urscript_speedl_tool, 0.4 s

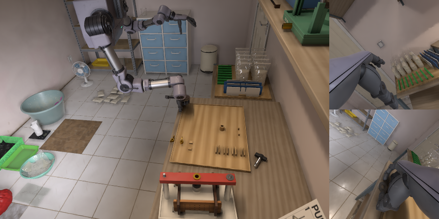R 37 872 1146, 0 100 -1, 22 1 98, 22, tips 16 21 109, 23 72 110, 5 44 74, -11 40 66, -27 37 60. L 132 525 1671, 43 90 -2, -90 43 4, 96, tips 15 12 123, 26 -105 124, 5 -106 125, -16 -106 122, -40 -102 103. Base. Camera 872, -5 61 79, 100 8 0

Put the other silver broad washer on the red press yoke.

speedl(in_tool([0.000, 0.001, 0.005, 0.00, 0.00, 0.00]), a=5) # right
rq_move(218) # right
set_thumb([0.000, 0.012, 0.000]) # right
set_index([0.000, -0.014, -0.002]) # right
set_middle([0.000, 0.000, 0.000]) # right
set_ring([0.000, 0.000, 0.000]) # right
set_little([0.000, 0.000, 0.000]) # right
speedl(in_tool([0.000, 0.000, 0.000, 0.00, 0.00, 0.00]), a=5) # left
rq_move(0) # left
set_thumb([0.000, 0.000, 0.000]) # left
set_index([0.000, 0.000, 0.000]) # left
set_middle([0.000, 0.000, 0.000]) # left
set_ring([0.000, 0.000, 0.000]) # left
set_little([0.000, 0.000, 0.000]) # left
set_base([0.000, 0.000, 0.000])
